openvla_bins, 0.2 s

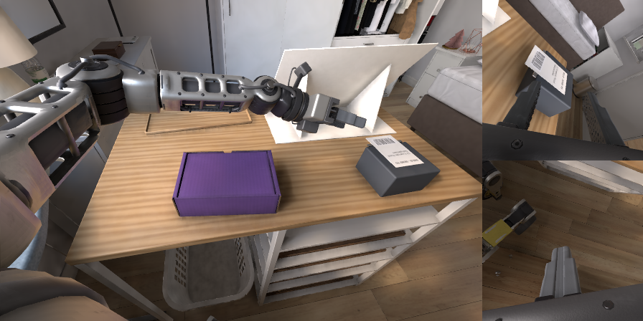R 309 96 239, 0 71 70, 75 -46 47, 0. L 243 -85 460, 95 22 21, 18 14 -97, 53. Base. Head 22 44. Camera 1238, 0 -72 -69

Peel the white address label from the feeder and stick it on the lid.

128 128 128 128 128 128 1 127 128 128 128 128 128 122 128 128 122 128 128
